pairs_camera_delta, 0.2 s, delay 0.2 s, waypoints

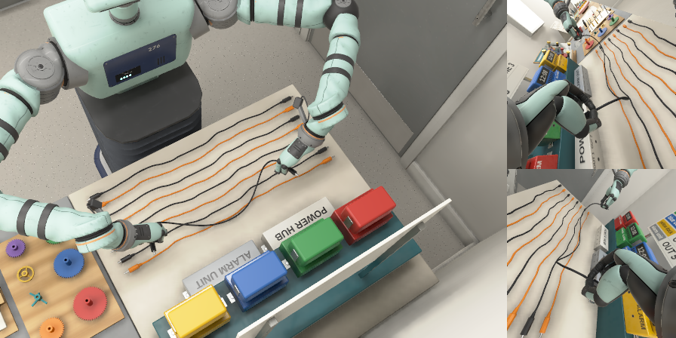R -233 163 1173, -8 41 91, 97 -19 18, 0, tips 15 33 90, 16 45 92, 6 37 53. L 80 -3 1276, -8 40 91, 66 -67 35, 0, tips 14 -32 90, 16 -44 92, 6 -37 53. Base. Camera 1290, 8 -41 -91

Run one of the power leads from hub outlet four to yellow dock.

R: position x=+4 y=-16 z=+8 rotation rx=+1.0 ry=-6.0 rz=-13.4 grip=+1 thumb thumb_x=+3 thumb_y=+20 thumb_z=-14 index index_x=+5 index_y=-20 index_z=-17 middle middle_x=+0 middle_y=+0 middle_z=+0 | L: position x=-34 y=+3 z=-4 rotation rx=-1.5 ry=+5.6 rz=+13.5 thumb thumb_x=+4 thumb_y=-20 thumb_z=-15 index index_x=+5 index_y=+20 index_z=-16 middle middle_x=+0 middle_y=+0 middle_z=+0 | base forward=+0 left=+0 turn_left=+0.0
